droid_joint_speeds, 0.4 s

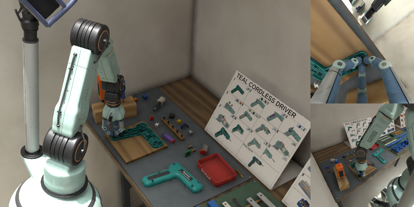R joints -37 14 134 -9 27 -66, 242 209 41, -4 0 -100, -36 93 1, 5, tips 0 -10 146, 9 6 146, -10 5 146. Torso joints 256. Base. Camera -339 -1124 1263, 41 69 -59, 86 -51 0

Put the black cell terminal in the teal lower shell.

[0.00, 0.01, 0.00, 0.00, -0.01, 0.00, 1.00, 0.000, 0.000, 0.000, 0.000, 0.000, 0.000, 0.000, 0.000, 0.000, 0.000, 0.000, 0.000, 0.000]
